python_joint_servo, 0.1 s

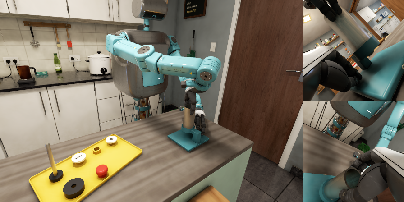R joints 82 9 -59 26 90 -111 -121, 536 -169 156, 0 0 -100, -76 64 0, 42, tips 16 16 124, 25 74 125, 6 74 125. L joints 41 1 -58 58 14 -4 18, 570 -118 26, 44 -44 -78, -55 55 -62, 0, tips 13 -47 122, 22 -50 126, 4 -50 125. Torso joints 347. Base. Camera 868 -727 437, -67 64 -36, 69 73 1
right.servo_j([1.424, 0.160, -1.031, 0.448, 1.565, -1.932, -2.117])
right.gripper.move(0.042)
right.move_thumb(0.016, 0.016, 0.124)
right.move_index(0.025, 0.074, 0.125)
right.move_middle(0.006, 0.074, 0.125)
left.servo_j([0.716, 0.016, -1.017, 1.006, 0.236, -0.068, 0.307])
left.gripper.move(0.000)
left.move_thumb(0.013, -0.047, 0.122)
left.move_index(0.022, -0.050, 0.126)
left.move_middle(0.004, -0.050, 0.125)
torso.move(0.347)
base.move(0.000, 0.000, 0.000)

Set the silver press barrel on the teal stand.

right.servo_j([1.403, 0.192, -1.011, 0.506, 1.575, -1.910, -2.049])
right.gripper.move(0.028)
right.move_thumb(0.018, 0.037, 0.120)
right.move_index(0.023, 0.063, 0.123)
right.move_middle(0.006, 0.064, 0.122)
left.servo_j([0.720, 0.009, -1.023, 0.981, 0.238, -0.061, 0.307])
left.move_thumb(0.016, -0.055, 0.120)
left.move_index(0.021, -0.042, 0.122)
left.move_middle(0.005, -0.046, 0.123)
